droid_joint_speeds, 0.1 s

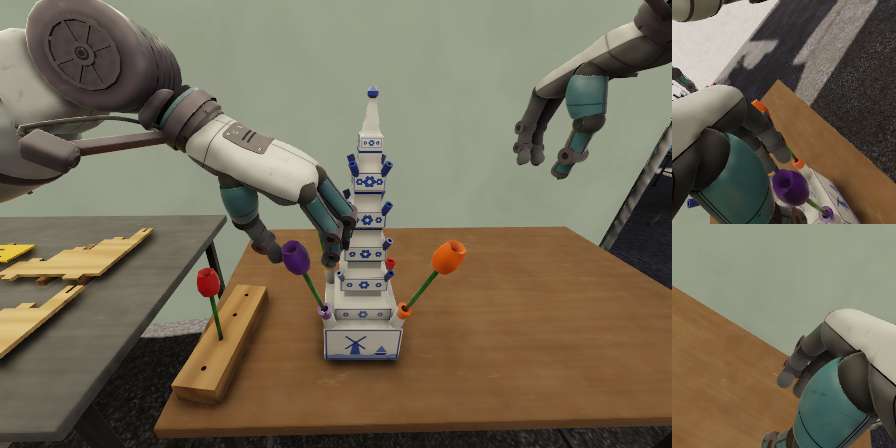R joints 143 57 -74 109 83 -88 43, 727 -233 1143, 1 0 -100, 98 17 1, 49, tips 21 23 153, 29 93 154, 6 93 154. L joints 134 66 -70 131 117 -60 -26, 533 106 1061, 22 -16 -96, 2 99 -16, 52, tips 21 -22 153, 30 -94 155, 6 -94 155. Torso joints 269. Head 10 28. Camera 271 16 1245, 87 15 -47, 17 -98 0

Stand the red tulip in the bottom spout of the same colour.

[0.00, 0.00, 0.00, 0.00, 0.00, 0.00, 0.00, 0.58, 0.000, 0.000, 0.000, 0.000, 0.000, 0.000, 0.000, 0.000, 0.000, 0.08, -0.01, 0.09, -0.02, 0.10, -0.09, 0.05, 0.56, 0.000, 0.000, 0.000, 0.000, 0.000, 0.000, 0.000, 0.000, 0.000, 0.000, 0.00, 0.00]
